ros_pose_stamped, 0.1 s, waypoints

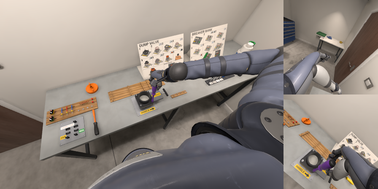R 437 -244 1110, -1 1 -100, 99 15 -1, 21, tips 12 27 124, 25 64 126, 6 60 124, -10 43 56, -22 42 51. L 398 404 1463, 74 40 -54, 48 -88 0, 96, tips 15 12 123, 21 -106 124, 4 -106 125, -13 -107 122, -28 -104 102. Base. Head -22 57. Camera 115 -26 1614, 50 -21 -84, -38 -92 0
right_pose: {position: {x: 0.4372, y: -0.2436, z: 1.1103}, orientation: {x: -0.653, y: -0.757, z: 0.003, w: 0.007}}
right_gripper: {position: 0.0206}
right_thumb: {thumb_x: 0.0124, thumb_y: 0.0265, thumb_z: 0.1241}
right_index: {index_x: 0.0249, index_y: 0.0641, index_z: 0.1255}
right_middle: {middle_x: 0.0058, middle_y: 0.0603, middle_z: 0.1245}
right_ring: {ring_x: -0.0104, ring_y: 0.0426, ring_z: 0.0560}
right_little: {little_x: -0.0219, little_y: 0.0417, little_z: 0.0511}
left_pose: {position: {x: 0.3983, y: 0.4040, z: 1.4630}, orientation: {x: -0.850, y: -0.217, z: -0.464, w: 0.119}}
left_gripper: {position: 0.0960}
left_thumb: {thumb_x: 0.0151, thumb_y: 0.0120, thumb_z: 0.1231}
left_index: {index_x: 0.0211, index_y: -0.1057, index_z: 0.1242}
left_middle: {middle_x: 0.0040, middle_y: -0.1062, middle_z: 0.1253}
left_ring: {ring_x: -0.0125, ring_y: -0.1069, ring_z: 0.1215}
left_little: {little_x: -0.0281, little_y: -0.1044, little_z: 0.1022}
base: {forward: 0.0000, left: 0.0000, turn_left: 0.000}
head: {pan: -0.390, tilt: 1.000}

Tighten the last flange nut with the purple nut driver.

right_pose: {position: {x: 0.4374, y: -0.2437, z: 1.1142}, orientation: {x: -0.616, y: -0.787, z: 0.003, w: 0.007}}
right_gripper: {position: 0.0063}
right_thumb: {thumb_x: 0.0207, thumb_y: 0.0497, thumb_z: 0.1170}
right_index: {index_x: 0.0219, index_y: 0.0510, index_z: 0.1215}
right_middle: {middle_x: 0.0052, middle_y: 0.0506, middle_z: 0.1206}
right_ring: {ring_x: -0.0101, ring_y: 0.0422, ring_z: 0.0561}
right_little: {little_x: -0.0212, little_y: 0.0408, little_z: 0.0514}
left_pose: {position: {x: 0.3981, y: 0.4038, z: 1.4631}, orientation: {x: -0.850, y: -0.217, z: -0.465, w: 0.119}}
head: {pan: -0.388, tilt: 0.998}
